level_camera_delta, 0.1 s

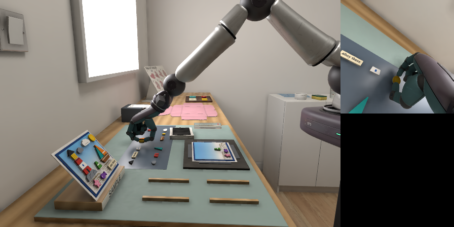R -108 283 806, -3 100 0, -99 -3 16, 7, tips 17 30 107, 18 61 108, 7 43 68, -9 40 61, -21 40 55. Base. Camera 1123, 0 22 98, 100 2 0

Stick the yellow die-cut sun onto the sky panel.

R519478497500500500496t500502499i500497499m500501499r500501499l500500500 B500500500
